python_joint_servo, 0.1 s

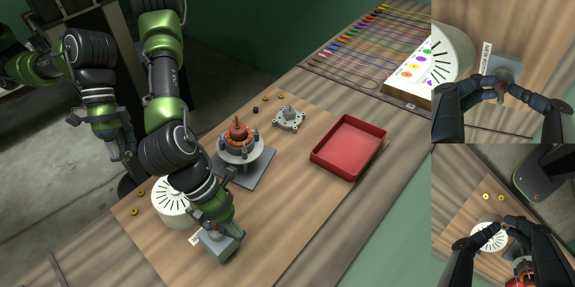R joints -22 -18 128 -35 -90 -123, 374 -172 194, 0 0 -100, -76 66 0, 6, tips 0 -12 145, 12 10 146, -12 12 146. L joints -37 43 35 -34 -54 -118, 631 -134 112, -3 0 -100, 98 17 -3, 13, tips 0 15 129, 12 -16 130, -12 -14 130. Torso joints 759. Base. Camera 841 -254 658, -53 39 -75, 69 72 -11
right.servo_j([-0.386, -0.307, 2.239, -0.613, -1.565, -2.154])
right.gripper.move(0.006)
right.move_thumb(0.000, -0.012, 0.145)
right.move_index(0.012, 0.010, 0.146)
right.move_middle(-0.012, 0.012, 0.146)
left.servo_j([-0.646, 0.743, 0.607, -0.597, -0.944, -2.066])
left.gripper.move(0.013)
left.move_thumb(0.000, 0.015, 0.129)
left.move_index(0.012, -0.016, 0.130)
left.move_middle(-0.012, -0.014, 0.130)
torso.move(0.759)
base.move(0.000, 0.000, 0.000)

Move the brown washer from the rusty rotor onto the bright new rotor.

right.gripper.move(0.000)
right.move_thumb(0.000, -0.009, 0.144)
right.move_index(0.012, 0.006, 0.145)
right.move_middle(-0.012, 0.007, 0.145)
left.servo_j([-0.646, 0.749, 0.582, -0.605, -0.927, -2.052])
left.gripper.move(0.000)
left.move_thumb(0.000, 0.014, 0.127)
left.move_index(0.012, -0.014, 0.129)
left.move_middle(-0.012, -0.012, 0.129)
